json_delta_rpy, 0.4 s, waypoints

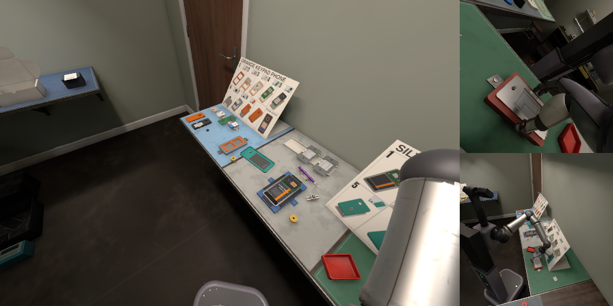R 152 -429 32, 0 0 -100, -67 74 0, 68, tips 13 -1 105, 20 79 105, 5 81 105, -8 34 53. Base. Camera 129 10 587, 67 11 -73, 15 -99 0

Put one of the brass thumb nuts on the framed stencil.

{"arm": {"position": {"x": 0.1, "y": 0.3, "z": 39.4}, "rotation": {"roll": -0.1, "pitch": -0.1, "yaw": 0.1}, "grip": 0.82, "thumb": {"thumb_x": 0.0, "thumb_y": 0.9, "thumb_z": 0.0}, "index": {"index_x": 0.0, "index_y": 0.2, "index_z": 0.0}, "middle": {"middle_x": 0.0, "middle_y": -2.0, "middle_z": -0.1}, "ring": {"ring_x": 0.0, "ring_y": -0.2, "ring_z": 2.0}}, "base": {"forward": 0.2, "left": 0.1, "turn_left": 0.0}}
